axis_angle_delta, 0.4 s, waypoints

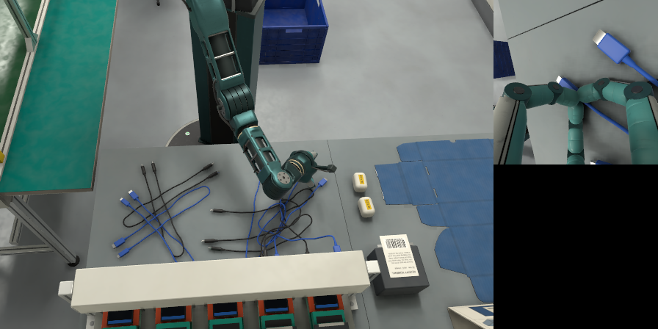R 244 420 7, -50 17 -85, 80 -27 -53, 3, tips 0 -5 134, 10 6 137, -11 6 137. Base. Camera 933 427 1086, -50 -15 -85, -35 94 4

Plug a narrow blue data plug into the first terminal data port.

position: 0.1 0.1 2.4; rotation: 0.58 0.32 -0.75 3.3; gripper: 0.0; thumb: 0.0 0.2 -0.2; index: -0.9 -0.5 -0.7; middle: 0.9 -0.5 -0.6
base: 0.0 0.0 0.0
